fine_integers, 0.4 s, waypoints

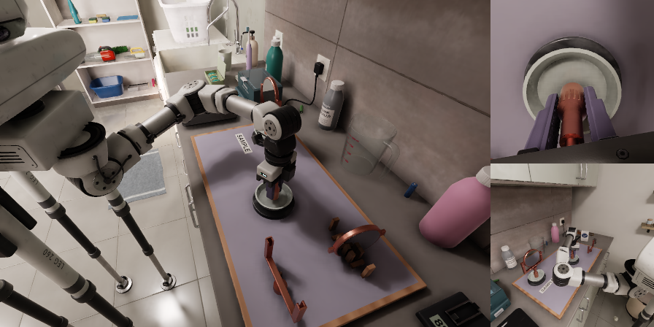R 707 1 67, -1 -1 -100, 66 75 -1, 27. Base. Camera 627 -436 572, 0 74 -67, 100 -1 -1
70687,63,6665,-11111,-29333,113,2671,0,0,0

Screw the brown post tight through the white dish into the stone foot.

70748,38,6765,-11912,-29022,100,3829,5,0,0
